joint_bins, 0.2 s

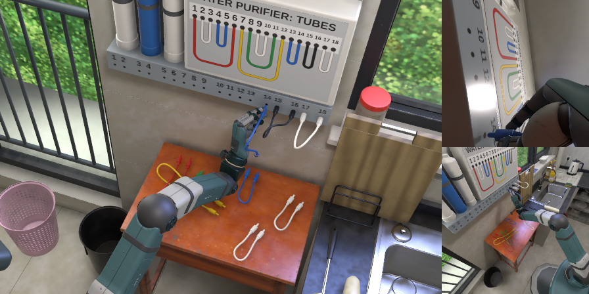R joints 13 42 87 -94 -22, 761 -162 430, 85 -43 32, -17 35 92, 4, tips 15 33 125, 16 57 126, 6 45 62. Torso joints 513. Base. Camera -333 -455 1649, 59 22 -78, 40 -91 4

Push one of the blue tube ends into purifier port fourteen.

128 129 126 129 128 0 128 128 128 128 128 128 128 128 128 128 128 128 128
